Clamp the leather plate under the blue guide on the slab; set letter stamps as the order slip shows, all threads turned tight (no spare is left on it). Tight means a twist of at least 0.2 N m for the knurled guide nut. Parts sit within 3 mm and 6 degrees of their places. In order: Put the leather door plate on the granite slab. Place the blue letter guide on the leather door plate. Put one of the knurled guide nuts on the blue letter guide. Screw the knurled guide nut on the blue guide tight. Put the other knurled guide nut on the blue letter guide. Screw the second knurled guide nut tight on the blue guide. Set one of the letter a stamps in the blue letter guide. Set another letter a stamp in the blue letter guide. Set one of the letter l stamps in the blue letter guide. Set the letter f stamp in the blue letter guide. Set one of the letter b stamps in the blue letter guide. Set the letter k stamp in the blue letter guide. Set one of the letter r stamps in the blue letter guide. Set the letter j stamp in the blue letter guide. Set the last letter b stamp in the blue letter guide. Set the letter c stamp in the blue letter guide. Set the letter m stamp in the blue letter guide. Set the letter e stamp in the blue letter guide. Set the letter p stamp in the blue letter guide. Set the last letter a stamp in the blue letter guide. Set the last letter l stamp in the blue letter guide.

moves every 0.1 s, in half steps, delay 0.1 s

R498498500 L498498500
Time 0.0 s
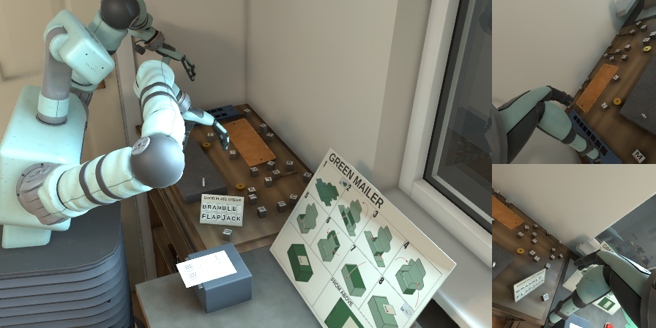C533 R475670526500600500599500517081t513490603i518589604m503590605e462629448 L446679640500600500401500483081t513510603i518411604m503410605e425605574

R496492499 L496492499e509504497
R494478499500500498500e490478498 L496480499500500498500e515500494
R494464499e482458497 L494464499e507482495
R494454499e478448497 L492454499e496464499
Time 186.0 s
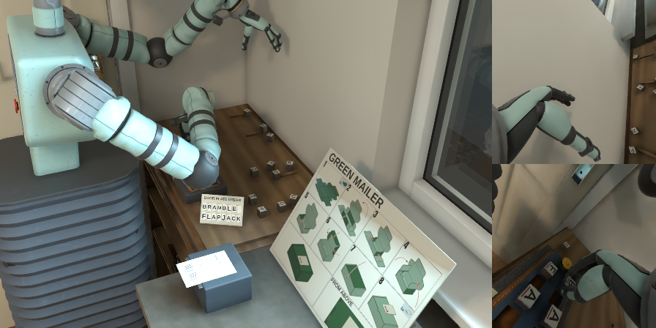C533 R455716611499600503462497592014t513525604i520552605m506552605e472681518 L510651632511598519402507520081t512510603i520411604m505411605e433660645

R498502500
hold
hold
Rt501514496i498492498m500494498
Rt500506498i499497499m500497499
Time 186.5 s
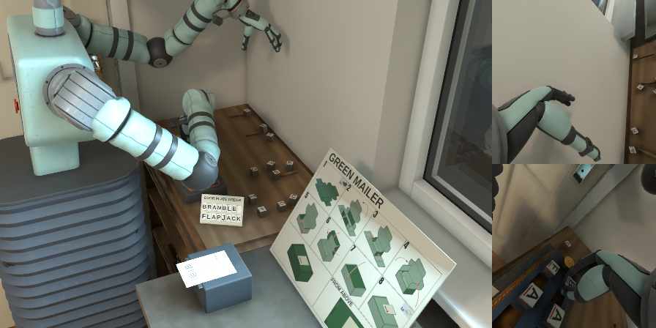C533 R455718611499600503462497592014t513525604i520552605m506552605e472682518 L510651632511598518402507520081t512510603i520411604m505411605e433660645

Rt500499500i501500500m500501500
Rt500499500i501501500
Rt500499500i500502500m500502500
Rt500498500i500503500m500502500
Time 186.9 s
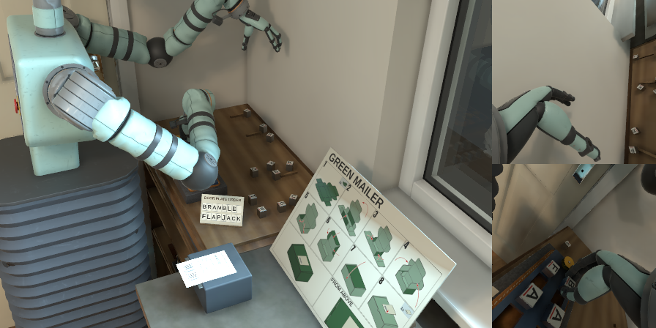C533 R455718611499600503462497592017t513523605i521553606m506553606e472682518 L510651632511598518402507520081t512510603i520411604m505411605e433660645

Rt500496500i500505500m500505500
Rt500494500i500506500m500506500
Rt500496500
hold
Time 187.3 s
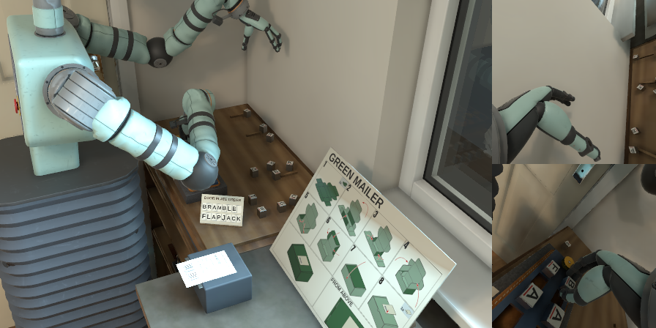C533 R455718611499600503462497592025t513520605i521558606m506558606e472682518 L510651632511598518402507520081t512510603i520411604m505411605e433660645

Ri500503500
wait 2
Ri500503500
hold
R498484500
R502466498i500503500
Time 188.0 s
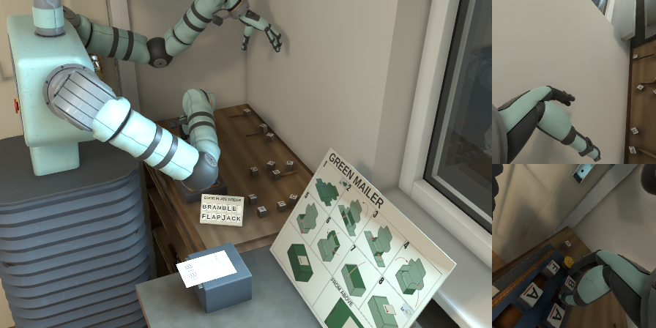C533 R455717611499600503462497592030t513518605i520560605m506560606e472681518 L510651632511598519402507520081t512510603i520411604m505411605e433660645

R523468494500506500500
R551484488500514500500i500499500
R580498480500520500500
R603506474498524500500i500498500
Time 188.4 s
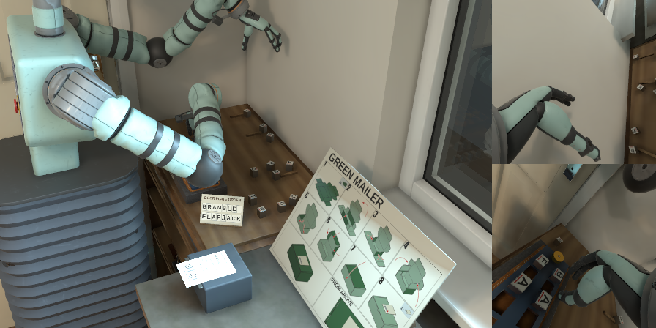C533 R463713610499600503468497595031t513518605i520562605m506560606e475678516 L510651632511598518402507520081t512510603i520411604m505411605e433660645

R612510471498528500500
R614512471498528500500e505494479
R614514471500528498500
R612514473498530498500
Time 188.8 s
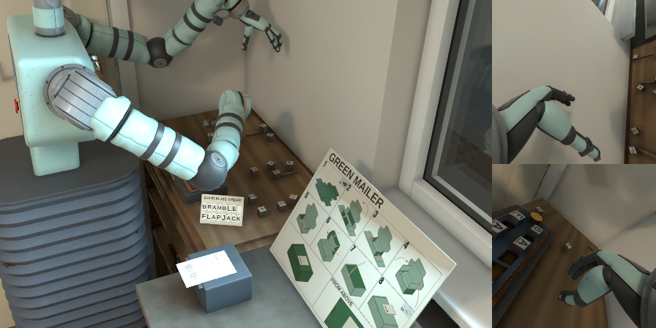C533 R489715604499600502488498599030t513518605i520561605m506560606e478676510 L511651632511598519402507520081t512510603i520411604m505411605e433660645

R612514473498530498500
R614514473498528498500
R612514473498528500500
R607512474498528500500
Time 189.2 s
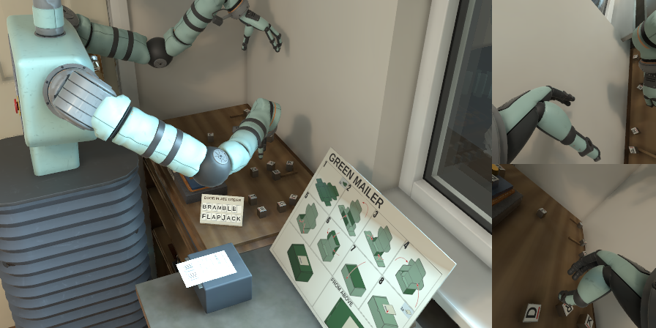C533 R514719598499600501510499599030t513518605i520561605m506560606e480673510 L510651632511598519402507520081t512510603i520411604m505411605e433660645

R586508479500522498500
R559506485500516498500
R531500493498510498500
R509498497
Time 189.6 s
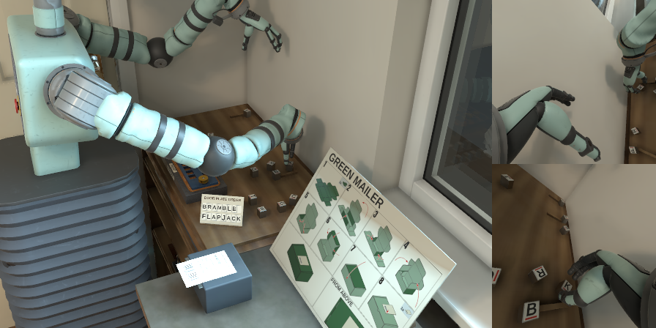C533 R531722594499600500525500597030t513518605i520561605m506560606e481670515 L511652632511598519402507520081t512510603i520411604m505411605e433660645

hold
hold
hold
hold
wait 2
